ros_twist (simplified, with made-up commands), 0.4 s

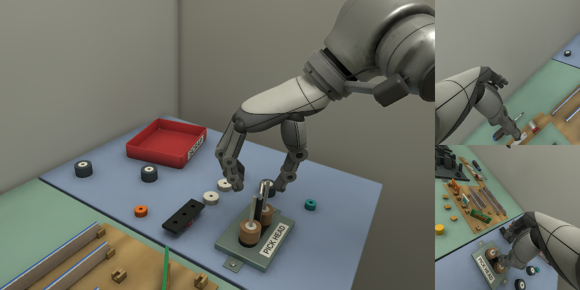R 503 -246 966, 0 0 -100, 81 59 0, 39, tips 14 23 135, 24 78 135, 6 79 136, -11 79 131. L 649 184 1100, 0 0 -100, -100 0 0, 104, tips 9 10 133, 25 -112 135, 6 -113 135, -11 -113 131. Base. Camera 302 77 1220, 58 -67 -48, -74 -68 5

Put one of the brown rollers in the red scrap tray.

right_twist: {linear: {x: -0.001, y: 0.008, z: -0.158}, angular: {x: -0.01, y: 0.01, z: 0.02}}
right_gripper: {position: 0.039}
right_thumb: {thumb_x: 0.000, thumb_y: 0.000, thumb_z: 0.000}
right_index: {index_x: 0.000, index_y: 0.000, index_z: 0.000}
right_middle: {middle_x: 0.000, middle_y: 0.000, middle_z: 0.000}
right_ring: {ring_x: 0.000, ring_y: 0.000, ring_z: 0.000}
left_twist: {linear: {x: -0.001, y: 0.000, z: 0.000}, angular: {x: 0.00, y: 0.00, z: 0.00}}
left_gripper: {position: 0.104}
left_thumb: {thumb_x: 0.000, thumb_y: 0.000, thumb_z: 0.000}
left_index: {index_x: 0.000, index_y: 0.000, index_z: 0.000}
left_middle: {middle_x: 0.000, middle_y: 0.000, middle_z: 0.000}
left_ring: {ring_x: 0.000, ring_y: 0.000, ring_z: 0.000}
cmd_vel: {linear: {x: 0.000, y: 0.000}, angular: {z: 0.000}}
